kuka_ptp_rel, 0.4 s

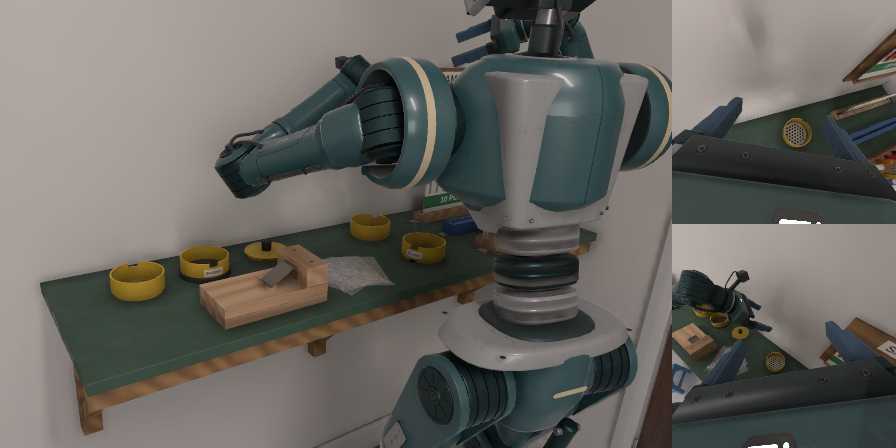R joints 66 43 -16 131 -102 87 2, 420 -130 468, 65 64 -40, 76 -54 37, 110. L joints 61 30 -51 118 -145 90 48, 536 79 281, 74 -21 -64, -27 -96 0, 110. Torso joints 428. Base. Camera -652 609 524, 86 -38 -35, -38 -92 5

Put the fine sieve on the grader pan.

R: PTP_REL {A1 0.07, A2 -0.03, A3 -0.03, A4 -0.01, A5 -0.01, A6 0.03, A7 0.03}
L: PTP_REL {A1 6.27, A2 -9.48, A3 -12.32, A4 -9.62, A5 -4.71, A6 8.74, A7 18.73}
